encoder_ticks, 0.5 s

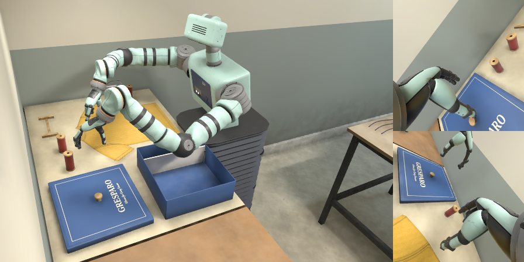R joints 95 41 -60 85 93 -79 52, 618 -6 177, 1 2 -100, 80 60 3, 49, tips 12 -3 105, 13 82 105, 5 37 62. L joints 75 33 -9 79 77 -121 56, 674 208 207, 0 0 -100, -99 16 0, 70, tips 13 1 105, 17 -82 106, 4 -81 105. Torso joints 172. Base. Camera 846 1207 923, -43 -72 -55, -88 46 8
3130,2514,1365,3016,3110,1151,2636,49,12,-3,105,13,82,105,5,37,62,2903,2427,1941,2949,2924,666,2691,70,13,1,105,17,-82,106,4,-81,105,172,0,0,2048

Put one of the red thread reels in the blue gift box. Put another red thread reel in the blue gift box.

3128,2484,1360,2841,3072,1172,2607,55,12,-8,105,13,86,105,5,36,62,2951,2334,1872,2816,2802,821,2611,64,13,-1,105,17,-79,105,4,-78,105,172,0,0,2048
